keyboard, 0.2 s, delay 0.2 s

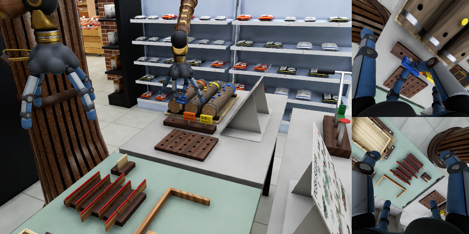R -325 281 706, 0 100 0, 48 0 87, 195, tips 0 -110 179, 109 0 179, 0 109 179, -109 0 179. L 13 471 1295, 0 100 0, 52 0 85, 6, tips 0 14 175, 125 0 174, 0 -12 174, -122 0 175. Base. Camera 621, -1 41 91, 100 2 0

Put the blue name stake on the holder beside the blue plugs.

L> d12 r8 w4 e7 x6
